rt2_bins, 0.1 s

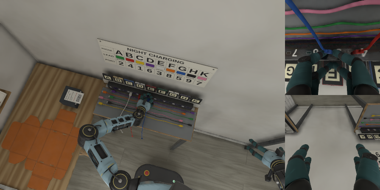R 390 -349 1230, 57 0 -82, 0 100 0, 112, tips 19 -66 131, 19 66 131, -19 66 131, -19 -66 131. L 594 249 909, 84 -9 -53, 11 99 0, 9, tips 19 6 127, 19 -19 132, -19 -4 130, -19 6 130. Base. Camera 150 156 2227, 32 9 -94, 27 -96 0

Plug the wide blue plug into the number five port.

0 128 128 128 128 128 128 0 128 128 128 128 128 128 128 128 128 128 128 128 128 128 128 128 128 128 255 128 128 128 128 128 128 128 128 128 128 128 128 128 128 128
